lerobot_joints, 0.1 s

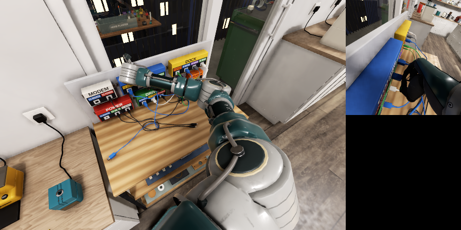R joints 52 49 -53 89 24 -112 138, 580 -401 175, 35 -15 -93, -35 -94 2, 0, tips 15 39 105, 19 54 107, 6 46 62, -10 43 56, -22 42 51. Torso joints 756. Base. Head -46 52. Camera 103 -59 671, 43 -44 -78, -72 -70 0
{"j1.pos": 52.3, "j2.pos": 49.4, "j3.pos": -52.9, "j4.pos": 89.2, "j5.pos": 24.2, "j6.pos": -111.6, "j7.pos": 138.3, "grip.pos": 0, "thumb_x.pos": 15.3, "thumb_y.pos": 39.3, "thumb_z.pos": 105.3, "index_x.pos": 18.8, "index_y.pos": 54.1, "index_z.pos": 107.3, "middle_x.pos": 6.4, "middle_y.pos": 45.6, "middle_z.pos": 62.4, "ring_x.pos": -10.3, "ring_y.pos": 43.0, "ring_z.pos": 55.9, "little_x.pos": -22.1, "little_y.pos": 42.1, "little_z.pos": 50.6, "t1.pos": 756.3, "forward.pos": 0.0, "left.pos": 0.0, "turn_left.pos": 0.0, "pan.pos": -45.8, "tilt.pos": 51.6}

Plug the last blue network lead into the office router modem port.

{"j1.pos": 52.1, "j2.pos": 49.6, "j3.pos": -52.7, "j4.pos": 90.0, "j5.pos": 24.3, "j6.pos": -112.0, "j7.pos": 138.4, "grip.pos": 0, "thumb_x.pos": 19.2, "thumb_y.pos": 50.4, "thumb_z.pos": 99.2, "index_x.pos": 20.8, "index_y.pos": 43.1, "index_z.pos": 101.3, "middle_x.pos": 6.4, "middle_y.pos": 45.6, "middle_z.pos": 62.3, "ring_x.pos": -10.6, "ring_y.pos": 42.5, "ring_z.pos": 55.8, "little_x.pos": -21.7, "little_y.pos": 42.1, "little_z.pos": 50.5, "t1.pos": 756.3, "forward.pos": 0.4, "left.pos": -0.2, "turn_left.pos": 0.0, "pan.pos": -45.8, "tilt.pos": 51.6}
